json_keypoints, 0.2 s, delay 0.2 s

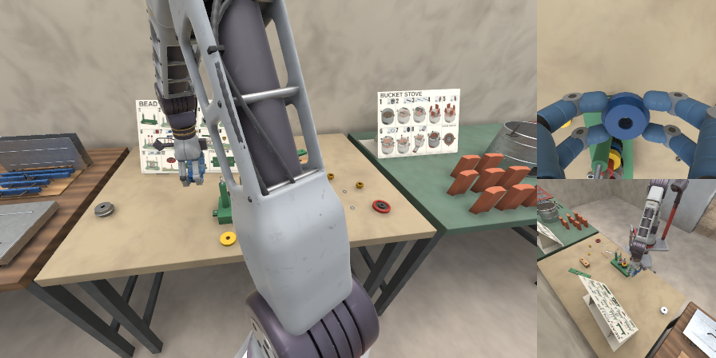R 776 -195 127, 1 0 -100, 68 -73 1, 32, tips 19 -25 130, 18 24 130, -18 23 130, -18 -25 130. Head -56 37. Camera 283 118 530, 45 -66 -60, -82 -57 0
{"arm": {"points": [774.8, -194.5, 246.8, 758.1, -175.5, 126.6, 793.5, -213.8, 127.0], "thumb": [18.9, -24.6, 130.2], "index": [18.4, 23.5, 130.2], "middle": [-18.4, 22.7, 130.1], "ring": [-18.4, -24.5, 130.3]}, "head": [-0.969, 0.646]}

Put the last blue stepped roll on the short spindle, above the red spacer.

{"arm": {"points": [685.2, -243.4, 308.9, 672.8, -230.0, 188.9, 698.1, -257.4, 189.0], "thumb": [18.6, -13.1, 124.3], "index": [18.4, 2.9, 119.3], "middle": [-18.4, 3.1, 119.3], "ring": [-18.4, -3.3, 119.2]}, "head": [-0.966, 0.646]}
